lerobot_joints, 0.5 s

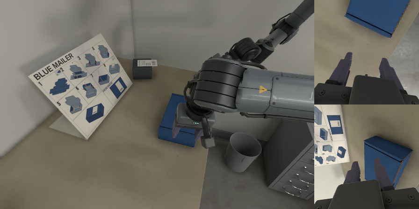R joints 6 27 -45 109 29 -59 115, 516 -148 158, 75 0 -67, -67 1 -75, 32. L joints 53 17 -42 52 -81 -38 10, 608 147 152, 9 -22 -97, -99 4 -10, 60. Torso joints 607. Base. Camera 702 505 582, -1 -75 -66, -100 -1 2
{"right_j1.pos": 5.6, "right_j2.pos": 26.7, "right_j3.pos": -45.1, "right_j4.pos": 109.3, "right_j5.pos": 28.8, "right_j6.pos": -59.0, "right_j7.pos": 114.6, "right_grip.pos": 34, "left_j1.pos": 53.2, "left_j2.pos": 16.7, "left_j3.pos": -41.6, "left_j4.pos": 51.9, "left_j5.pos": -80.5, "left_j6.pos": -38.2, "left_j7.pos": 9.5, "left_grip.pos": 64, "t1.pos": 607.3, "forward.pos": 0.0, "left.pos": 0.0, "turn_left.pos": 0.0}

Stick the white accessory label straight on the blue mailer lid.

{"right_j1.pos": 0.4, "right_j2.pos": 33.8, "right_j3.pos": -24.6, "right_j4.pos": 104.1, "right_j5.pos": 0.9, "right_j6.pos": -43.1, "right_j7.pos": 129.8, "right_grip.pos": 34, "left_j1.pos": 53.2, "left_j2.pos": 16.6, "left_j3.pos": -41.6, "left_j4.pos": 51.8, "left_j5.pos": -80.3, "left_j6.pos": -38.2, "left_j7.pos": 9.4, "left_grip.pos": 64, "t1.pos": 608.1, "forward.pos": 0.1, "left.pos": 0.2, "turn_left.pos": 0.0}
